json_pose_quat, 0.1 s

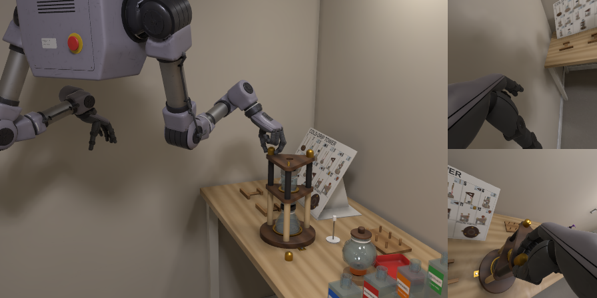R 498 -320 302, 1 0 -100, 11 -99 0, 24, tips 15 28 124, 22 67 125, 5 67 125, -11 40 66, -27 38 59. L 333 307 291, 0 -1 -100, -100 0 0, 96, tips 15 12 123, 26 -105 124, 5 -106 125, -16 -106 122, -40 -102 103. Base. Camera -827 -835 706, 85 45 -27, 47 -88 -1
{"right": {"position": [0.498, -0.320, 0.302], "rotation": [0.002, -0.998, -0.055, -0.004], "gripper": 0.024, "thumb": [0.015, 0.028, 0.124], "index": [0.022, 0.067, 0.125], "middle": [0.005, 0.067, 0.125], "ring": [-0.011, 0.040, 0.066], "little": [-0.027, 0.038, 0.059]}, "left": {"position": [0.333, 0.307, 0.291], "rotation": [0.001, 0.706, -0.709, 0.003], "gripper": 0.096, "thumb": [0.015, 0.012, 0.123], "index": [0.026, -0.105, 0.124], "middle": [0.005, -0.106, 0.125], "ring": [-0.016, -0.106, 0.122], "little": [-0.040, -0.102, 0.103]}, "base": [0.000, 0.000, 0.000]}

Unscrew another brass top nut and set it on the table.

{"right": {"position": [0.498, -0.321, 0.303], "rotation": [-0.001, -0.987, 0.162, 0.002], "gripper": 0.019, "thumb": [0.015, 0.032, 0.124], "index": [0.022, 0.064, 0.125], "middle": [0.005, 0.068, 0.125]}, "left": {"position": [0.333, 0.306, 0.291], "rotation": [0.001, 0.705, -0.709, 0.004]}}
